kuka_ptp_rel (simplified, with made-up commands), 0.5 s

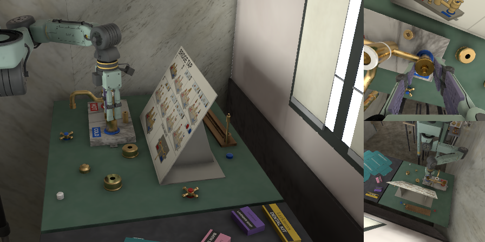R joints -91 91 78 141 -100 -97 112, 507 107 856, 0 0 -100, 30 -95 0, 39. Torso joints 620. Base. Camera 427 -1116 1456, 22 86 -46, 97 -24 2

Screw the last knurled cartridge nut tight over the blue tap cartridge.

PTP_REL {A1 0.35, A2 -1.23, A3 -0.49, A4 0.03, A5 0.37, A6 -1.26, A7 17.80}
GRIP(30.8)
